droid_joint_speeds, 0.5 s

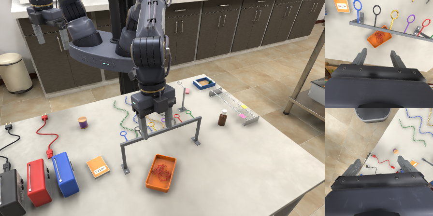R joints -46 40 -11 78 -9 75 40, 443 49 305, 0 0 -100, 0 100 0, 110. L joints 27 48 1 49 -26 67 37, 584 534 188, 9 15 -99, -84 54 0, 70. Torso joints 501. Camera 991 717 617, -73 -30 -62, -40 92 3

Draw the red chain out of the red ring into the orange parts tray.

done
